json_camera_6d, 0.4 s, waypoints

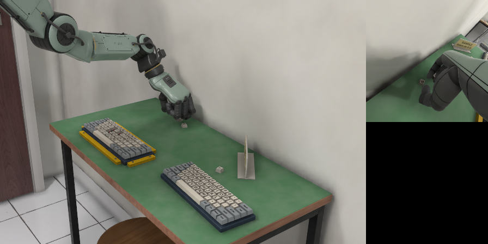R -20 -16 1598, 1 82 57, 82 31 -47, 11, tips 22 35 129, 23 77 131, 8 52 90, -13 49 80. Base. Camera 650, 1 -91 -41
{"arm": {"position": [-0.020, -0.016, 1.598], "rotation": [0.567, -0.473, 0.675, 0.824, 0.312, -0.473], "gripper": 0.011, "thumb": [0.022, 0.035, 0.129], "index": [0.023, 0.077, 0.131], "middle": [0.008, 0.052, 0.090], "ring": [-0.013, 0.049, 0.080]}, "base": [0.000, 0.000, 0.000]}

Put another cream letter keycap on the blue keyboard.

{"arm": {"position": [-0.012, -0.008, 1.608], "rotation": [0.553, -0.478, 0.683, 0.833, 0.306, -0.461], "gripper": 0.009, "thumb": [0.022, 0.037, 0.128], "index": [0.023, 0.075, 0.130], "middle": [0.008, 0.052, 0.089], "ring": [-0.013, 0.049, 0.079]}, "base": [0.000, 0.000, 0.000]}
